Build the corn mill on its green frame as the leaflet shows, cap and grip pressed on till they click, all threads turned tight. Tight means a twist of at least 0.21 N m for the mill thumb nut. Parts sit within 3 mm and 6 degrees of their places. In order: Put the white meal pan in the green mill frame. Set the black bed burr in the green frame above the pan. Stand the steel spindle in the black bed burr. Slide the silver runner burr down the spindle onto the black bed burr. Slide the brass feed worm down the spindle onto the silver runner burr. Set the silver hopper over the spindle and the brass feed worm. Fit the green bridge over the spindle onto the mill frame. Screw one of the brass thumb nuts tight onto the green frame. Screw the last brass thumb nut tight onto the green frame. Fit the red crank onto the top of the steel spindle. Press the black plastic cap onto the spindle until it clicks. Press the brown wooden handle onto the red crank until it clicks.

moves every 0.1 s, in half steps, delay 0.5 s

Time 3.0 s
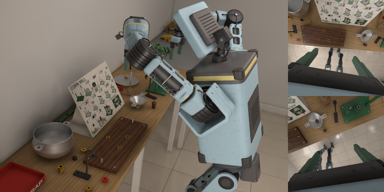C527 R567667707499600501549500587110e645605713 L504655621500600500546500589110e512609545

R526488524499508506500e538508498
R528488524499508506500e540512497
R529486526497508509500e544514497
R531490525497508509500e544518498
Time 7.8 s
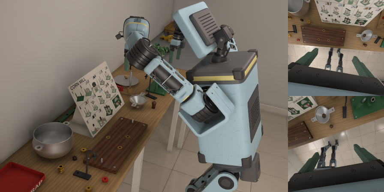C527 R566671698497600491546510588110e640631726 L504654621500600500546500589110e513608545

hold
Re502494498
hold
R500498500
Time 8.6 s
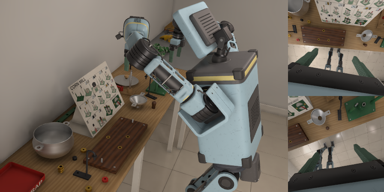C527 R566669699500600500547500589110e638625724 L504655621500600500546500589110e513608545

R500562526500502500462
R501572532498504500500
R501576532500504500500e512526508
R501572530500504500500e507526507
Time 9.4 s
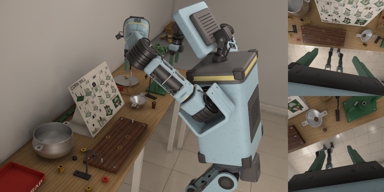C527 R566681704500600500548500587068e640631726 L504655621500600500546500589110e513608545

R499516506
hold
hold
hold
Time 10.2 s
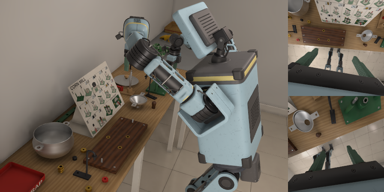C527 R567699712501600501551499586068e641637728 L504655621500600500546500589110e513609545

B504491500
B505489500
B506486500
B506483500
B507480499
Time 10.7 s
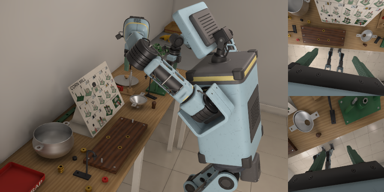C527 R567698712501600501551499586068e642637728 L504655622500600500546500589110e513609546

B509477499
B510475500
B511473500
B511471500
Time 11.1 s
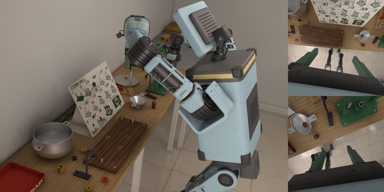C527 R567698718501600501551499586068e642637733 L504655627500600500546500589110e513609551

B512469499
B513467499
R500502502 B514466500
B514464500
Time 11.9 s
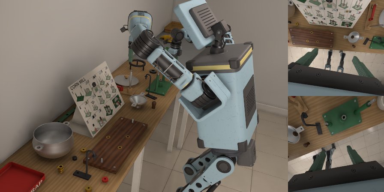C527 R571698744501600501551499586068e645637758 L508655653500600500546500589110e516609576

B515461500
B515461500
B515461500
B516460499
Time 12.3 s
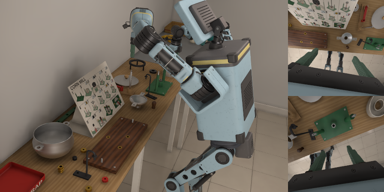C527 R573698761501600501551499586068e647637775 L510654671500600500546500589110e518609593

B515461499
B515462499
B515463500
B514464500
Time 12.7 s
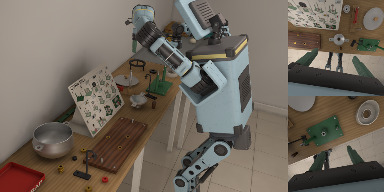C527 R575698780501600501551499586068e650637793 L512655689500600500547500589110e520609611

B513466500
B513468499
B513469499
B512470500
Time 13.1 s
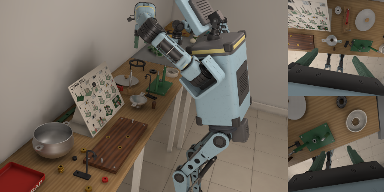C527 R578699798501600501551499586068e652637811 L514655708500600500547500588110e522609630

B510472500
B509475500
B509478499
B508481500
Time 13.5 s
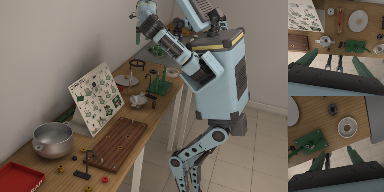C527 R580698814501600501551499586068e654637827 L516655724500600500547500588110e524609646

B507483500
B506485500
B505488499
B503491500
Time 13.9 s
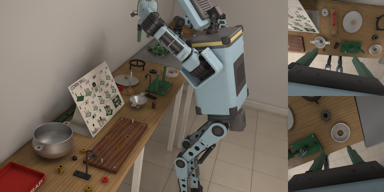C527 R581699826501600501552499586068e656637840 L518655736500600500547500588110e525609659

B502494500
hold
hold
hold
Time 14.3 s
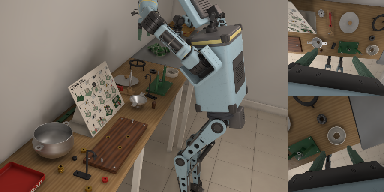C527 R582699833501600501552499586068e657637848 L518655743500600500547500588110e526609667

R500524498
R500550500500502500500
R500576500500506500500
R498590500498506500500
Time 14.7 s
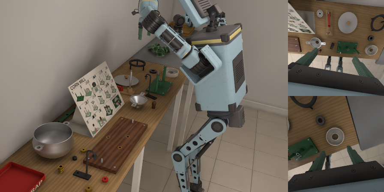C527 R583699836501600501552499586068e658637851 L519655746500600500547500588110e527609670

R498594498498506500500
R498590500500506502500
R498578498500506502500
R500568498
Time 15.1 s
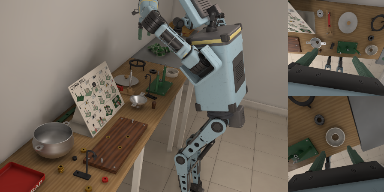C527 R583704836501600501552499585068e657639852 L519655746500600500547500588110e527609670

R500552500500502500500
R500536500500502500500
R498518500
hold
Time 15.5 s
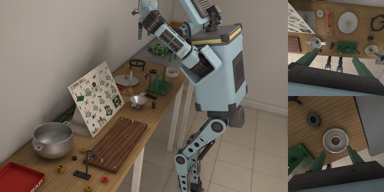C527 R582726836500600500556500583068e654646853 L519655746500600500547500588110e527609670

hold
hold
hold
hold
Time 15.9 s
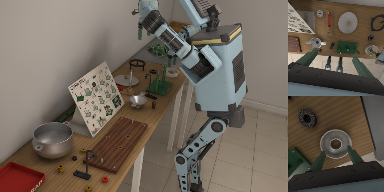C527 R582736835501600500558500581068e651650853 L519655746500600500547500588110e527609670

hold
R500524500
R500546500500502502500
R500558498
R500554500e490534500
R500544500e494532499
R500530500
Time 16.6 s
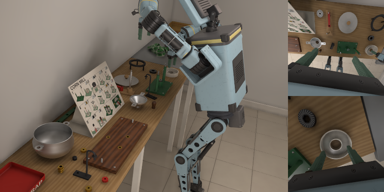C527 R582736836500600500558500582068e650650853 L519655746500600500547500588110e527609670

R500514500
hold
R500500500
hold
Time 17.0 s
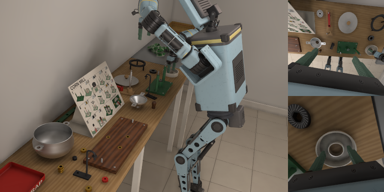C527 R582748835500600500559500581068e648656853 L519655746500600500547500588110e527609670

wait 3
R500500500500500500460 L500500500500500500460
R500500500500500500460 L500500500500500500460
R500500500500500500460 L500500500500500500460
R500500500500500500460 L500500500500500500460
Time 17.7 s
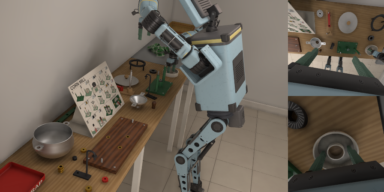C527 R582751835500600500559500581068e647658853 L519655746500600500547500588110e527608670

R500500500500500500490 L500500500500500500460
R500500500500500500490 L500500500500500500467
R500500500500500500490
hold
R500494500 L495512497500496500500
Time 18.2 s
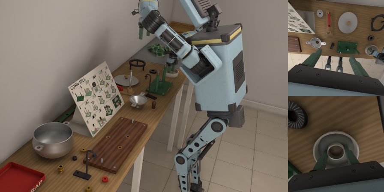C527 R582751835500600500559500581052e647658853 L519655746500600500547500588082e527608670

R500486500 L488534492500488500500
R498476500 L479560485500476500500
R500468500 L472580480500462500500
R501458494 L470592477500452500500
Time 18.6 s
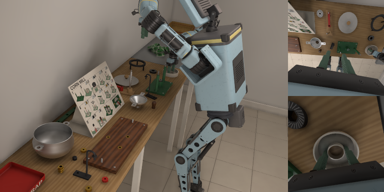C527 R582751835500600500559500581052e647658853 L519655746500600500547500588036e527608670

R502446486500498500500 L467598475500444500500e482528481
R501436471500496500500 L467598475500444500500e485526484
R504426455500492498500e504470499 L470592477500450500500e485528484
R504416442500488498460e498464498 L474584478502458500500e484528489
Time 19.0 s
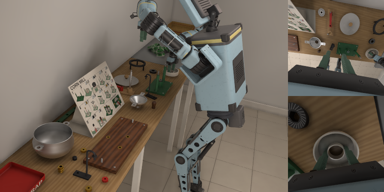C527 R582748836499600500559500581052e648657853 L517662744500600500538500592036e525611668

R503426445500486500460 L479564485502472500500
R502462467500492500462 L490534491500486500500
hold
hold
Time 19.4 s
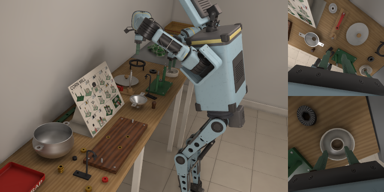C527 R582737832499600500558500582049e651654853 L510682739500600500500500600036e521618664

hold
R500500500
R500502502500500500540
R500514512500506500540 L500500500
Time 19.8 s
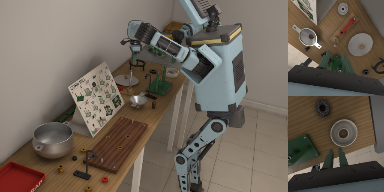C527 R583723822499600501551500586010e651648853 L505696736501600500478500598036e518623662

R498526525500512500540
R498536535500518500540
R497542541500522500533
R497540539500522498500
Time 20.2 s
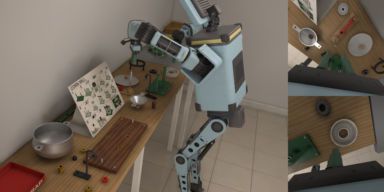C527 R583723822499600500551500586000e651648853 L505696736500600500478500597036e518622662

R498534533500518500500
R498526525500514500500
R499520520500510500500
R500512510
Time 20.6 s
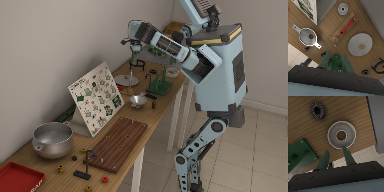C527 R582728827499600500558500582049e651650853 L505696736500600500478500598036e518622662

hold
hold
hold
hold
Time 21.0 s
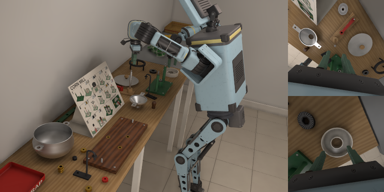C527 R582735833500600500568500574068e652653853 L505696736500600500478500598036e518622662

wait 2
R500520500
R500542500
R500554500e482512499
R498550500
R500540500
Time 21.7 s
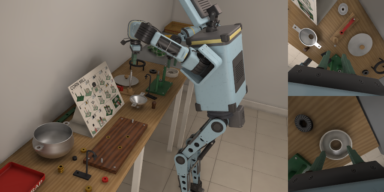C527 R582737835500600500570500572068e652654853 L505696736500600500478500598036e518622662

R502528500
R500514500
hold
hold
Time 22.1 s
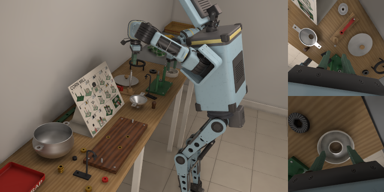C527 R582744835500600500570500572068e649656853 L506696736500600500478500598036e518622662

hold
R500500500
hold
hold
